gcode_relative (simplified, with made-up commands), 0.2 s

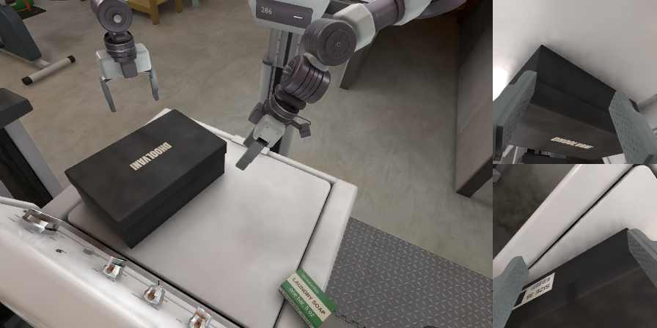R 577 -268 150, 0 1 -100, -79 61 0, 104. L 628 68 138, 17 -40 -90, 98 16 11, 75. Camera 1096 209 635, -65 -19 -74, -35 93 7

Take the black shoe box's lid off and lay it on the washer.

T1 G91 G1 X10.4 Y1.0 Z-6.6 A-0.4 B0.1 C4.7 S104.0
T2 G91 G1 X8.4 Y-7.0 Z-13.7 A-0.5 B-4.0 C-6.5 S75.0
